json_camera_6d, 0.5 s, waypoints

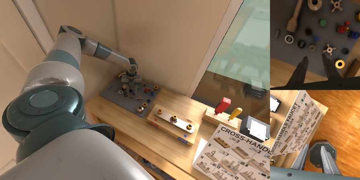R 488 275 301, 0 66 75, -21 73 -65, 40. L -23 25 948, 0 67 74, 100 1 -1, 46. Base. Head 47 48. Camera 816, 0 -67 -75
{"right": {"position": [0.488, 0.275, 0.301], "rotation": [0.978, 0.154, -0.142, -0.209, 0.734, -0.647], "gripper": 0.040}, "left": {"position": [-0.023, 0.025, 0.948], "rotation": [0.008, -0.742, 0.670, 1.000, 0.006, -0.005], "gripper": 0.046}, "base": [0.000, 0.000, 0.000], "head": [0.825, 0.840]}

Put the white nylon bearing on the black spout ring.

{"right": {"position": [0.487, 0.275, 0.301], "rotation": [0.978, 0.154, -0.142, -0.209, 0.734, -0.647], "gripper": 0.040}, "left": {"position": [-0.120, -0.019, 1.012], "rotation": [-0.034, -0.745, 0.666, 0.999, -0.026, 0.021], "gripper": 0.046}, "base": [0.000, 0.000, 0.000], "head": [0.825, 0.840]}
